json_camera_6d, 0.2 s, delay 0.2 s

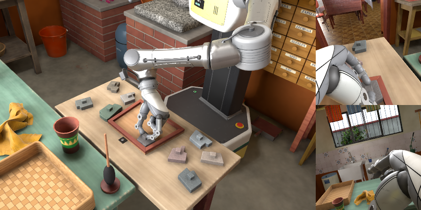R -154 -422 1079, 8 94 -34, -85 -12 -52, 104, tips 9 -10 133, 25 112 135, 7 113 135, -11 113 131. L -40 98 912, -33 91 25, -74 -42 52, 6, tips 17 -35 123, 19 -67 124, 7 -48 68, -11 -46 60. Camera 1365, 4 -78 -63
{"right": {"position": [-0.154, -0.422, 1.079], "rotation": [0.529, -0.324, -0.784, -0.845, -0.119, -0.521], "gripper": 0.104, "thumb": [0.009, -0.010, 0.133], "index": [0.025, 0.112, 0.135], "middle": [0.007, 0.113, 0.135], "ring": [-0.011, 0.113, 0.131]}, "left": {"position": [-0.040, 0.098, 0.912], "rotation": [-0.579, 0.017, -0.815, -0.745, -0.418, 0.521], "gripper": 0.006, "thumb": [0.017, -0.035, 0.123], "index": [0.019, -0.067, 0.124], "middle": [0.007, -0.048, 0.068], "ring": [-0.011, -0.046, 0.060]}}

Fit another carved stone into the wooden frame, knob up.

{"right": {"position": [-0.154, -0.422, 1.078], "rotation": [0.530, -0.324, -0.784, -0.845, -0.120, -0.522], "gripper": 0.104, "thumb": [0.009, -0.010, 0.133], "index": [0.025, 0.112, 0.135], "middle": [0.007, 0.113, 0.135], "ring": [-0.011, 0.113, 0.131]}, "left": {"position": [-0.040, 0.091, 0.907], "rotation": [-0.579, 0.017, -0.815, -0.745, -0.418, 0.520], "gripper": 0.013, "thumb": [0.016, -0.030, 0.123], "index": [0.018, -0.072, 0.124], "middle": [0.007, -0.048, 0.077], "ring": [-0.011, -0.043, 0.069]}}
